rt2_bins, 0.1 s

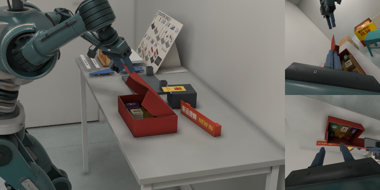R 394 -115 1059, 47 13 -87, -44 89 -10, 49. L 445 111 996, 1 -100 0, -55 0 -83, 2. Base. Camera -7 -1733 1594, 26 90 -36, 96 -27 1

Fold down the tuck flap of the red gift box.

0 130 134 140 121 135 148 59 126 128 124 128 107 128 255 128 128 128
